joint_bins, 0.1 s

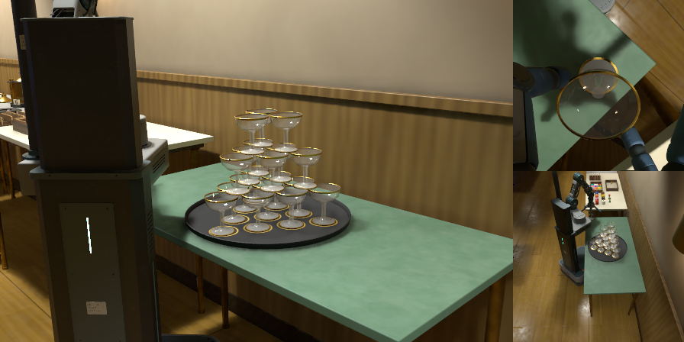R joints -77 83 19 135 0 25 -46, 374 135 827, 1 0 -100, 76 65 0, 84, tips 0 -51 157, 126 0 136, 0 52 158, -126 0 136. Torso joints 583. Base. Camera -1318 -443 1227, 96 6 -26, 6 -100 -2

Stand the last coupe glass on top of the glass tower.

134 135 115 130 128 139 115 110 128 128 128 128 128 128 128 128 128 128 128 128 128 128 128 128
